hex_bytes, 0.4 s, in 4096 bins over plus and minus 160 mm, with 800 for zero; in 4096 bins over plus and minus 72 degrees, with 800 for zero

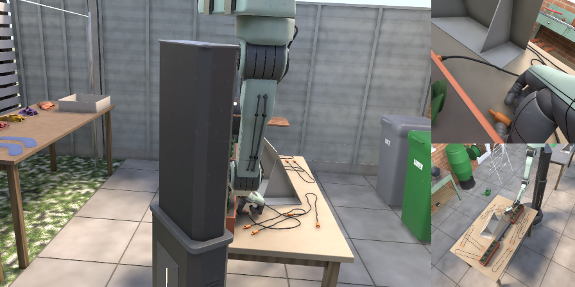R 197 804 1512, -10 97 24, 93 0 38, 23, tips 23 27 129, 22 85 131, 8 53 89, -13 48 79. Base. Camera 803, 1 30 96, 100 -5 0

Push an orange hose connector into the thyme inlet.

7E78127F9800800800DC780683E7FC80F7BF806800800800800800800800800800
